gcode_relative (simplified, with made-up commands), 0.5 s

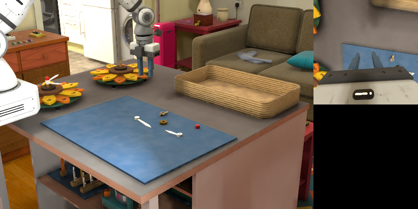R 571 -216 126, 1 0 -100, 17 -99 0, 36. Base. Camera -577 -1378 625, 67 65 -36, 69 -73 -2

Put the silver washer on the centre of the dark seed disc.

G91 G1 X-49.1 Y-105.9 Z-17.7 A0.3 B0.1 C0.7 S36.2
